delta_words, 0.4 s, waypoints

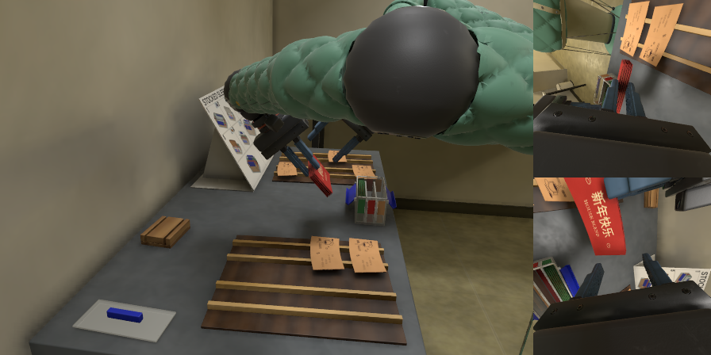R 135 273 942, -65 76 5, -76 -65 6, 69. L 91 289 843, 64 76 -5, -76 65 7, 14. Base. Camera 1221, 0 35 94, 100 0 0

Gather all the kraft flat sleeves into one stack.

R left 35 down 38 away 160 tipnear 2 tipright 19 L right 86 down 6 away 61 tipaway 3 cw 3 tipleft 21 close 14 B500500500
